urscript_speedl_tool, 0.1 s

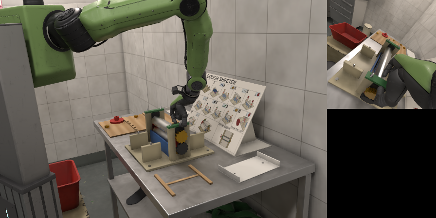R 32 387 1069, -6 100 -6, -41 3 91, 16, tips 17 25 106, 17 69 108, 6 43 74, -10 41 66. Base. Camera 533, -2 28 96, 100 6 0

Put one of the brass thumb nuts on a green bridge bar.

speedl(in_tool([0.001, 0.001, -0.081, 0.00, 0.00, 0.00]), a=5)
rq_move(211)
set_thumb([0.000, 0.000, 0.000])
set_index([0.000, 0.000, 0.000])
set_middle([0.000, 0.000, 0.000])
set_ring([0.000, 0.000, 0.000])
set_base([0.000, 0.000, 0.00])
